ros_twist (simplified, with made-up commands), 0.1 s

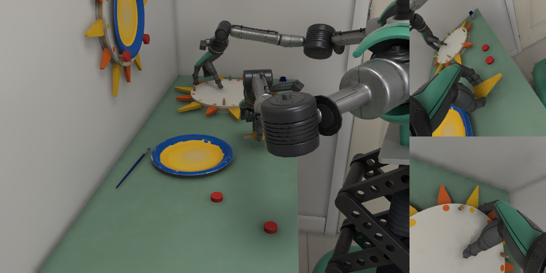R 726 -215 32, -20 3 -98, 96 -17 -20, 96, tips 16 -12 123, 24 106 124, 6 106 126, -10 40 66, -22 39 60. L 399 100 47, -1 2 -100, -42 91 2, 32, tips 15 -23 124, 24 -70 126, 6 -71 125, -10 -43 56, -22 -41 51. Base. Camera 18 1131 603, 42 -78 -46, -89 -46 -3

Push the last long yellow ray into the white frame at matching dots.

right_twist: {linear: {x: 0.000, y: 0.000, z: 0.000}, angular: {x: 0.00, y: 0.00, z: 0.00}}
right_gripper: {position: 0.096}
right_thumb: {thumb_x: 0.000, thumb_y: 0.000, thumb_z: 0.000}
right_index: {index_x: 0.000, index_y: 0.000, index_z: 0.000}
right_middle: {middle_x: 0.000, middle_y: 0.000, middle_z: 0.000}
right_ring: {ring_x: 0.000, ring_y: 0.000, ring_z: 0.000}
right_little: {little_x: 0.000, little_y: 0.000, little_z: 0.000}
left_twist: {linear: {x: 0.038, y: -0.230, z: -0.001}, angular: {x: 0.03, y: 0.01, z: -0.42}}
left_gripper: {position: 0.017}
left_thumb: {thumb_x: 0.000, thumb_y: 0.000, thumb_z: 0.000}
left_index: {index_x: 0.000, index_y: 0.000, index_z: 0.000}
left_middle: {middle_x: 0.000, middle_y: 0.000, middle_z: 0.000}
left_ring: {ring_x: 0.000, ring_y: 0.000, ring_z: 0.000}
left_little: {little_x: 0.000, little_y: 0.000, little_z: 0.000}
cmd_vel: {linear: {x: 0.000, y: 0.000}, angular: {z: 0.00}}
